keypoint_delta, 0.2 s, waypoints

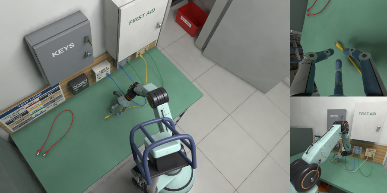R -15 1622 687, -61 66 -43, 54 75 38, 29, tips 0 -23 147, 20 11 147, -19 11 147. Base. Camera 1677, 12 89 45, 99 -13 0

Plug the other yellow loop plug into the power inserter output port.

R482510489500503505496496500t500501499i500500499m500500500 B500500500
